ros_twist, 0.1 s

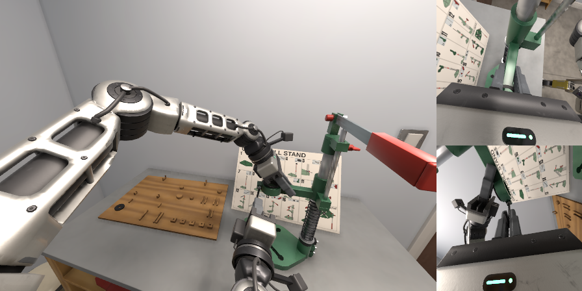R 444 57 236, 100 9 2, 0 20 -98, 4. L 537 -21 243, 7 -66 -75, -100 -9 -1, 20. Base. Head 22 20. Camera 126 35 510, 87 36 -34, 38 -92 0

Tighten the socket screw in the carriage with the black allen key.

right_twist: {linear: {x: -0.002, y: -0.001, z: -0.005}, angular: {x: -1.97, y: -0.17, z: -0.03}}
right_gripper: {position: 0.000}
left_twist: {linear: {x: 0.000, y: 0.000, z: 0.000}, angular: {x: 0.00, y: 0.00, z: 0.00}}
left_gripper: {position: 0.000}
cmd_vel: {linear: {x: 0.000, y: 0.000}, angular: {z: 0.00}}
head: {pan: 0.00, tilt: 0.00}
